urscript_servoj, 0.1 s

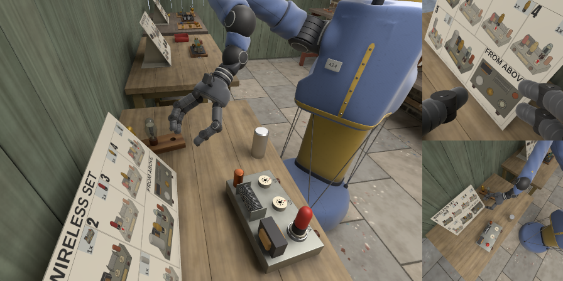R joints 129 38 -125 121 -51 -31 -116, 871 -166 192, 80 6 -60, 16 -98 11, 59, tips 0 -41 176, 15 40 178, -15 40 178. Torso joints 503. Base. Camera 1180 239 568, -55 -55 -63, -71 71 0
servoj([2.2524, 0.6651, -2.1892, 2.1096, -0.8947, -0.5339, -2.0268])
rq_move(157)
set_thumb([0.000, -0.041, 0.176])
set_index([0.015, 0.040, 0.178])
set_middle([-0.015, 0.040, 0.178])
set_torso([0.503])
set_base([0.000, 0.000, 0.0000])

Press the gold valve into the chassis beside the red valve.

servoj([2.2309, 0.7118, -2.1595, 2.0418, -0.9704, -0.4348, -2.1465])
set_base([0.000, 0.000, 0.0004])
